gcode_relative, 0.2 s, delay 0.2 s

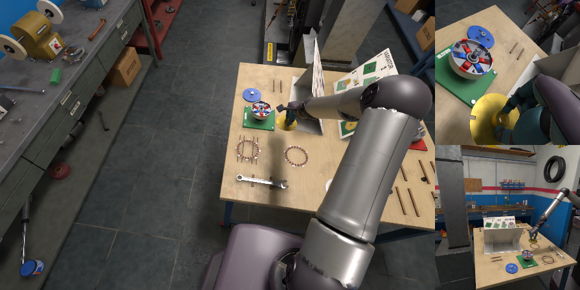R 687 83 151, -1 0 -100, 96 28 -1, 10, tips 15 29 124, 16 63 126, 7 45 63, -10 43 56, -22 41 51. Base. Camera 9 178 907, 50 18 -85, 34 -94 0

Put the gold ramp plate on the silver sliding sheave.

G91 G1 X28.6 Y35.5 Z-9.4 A0.0 B-0.3 C-5.6 S0.0
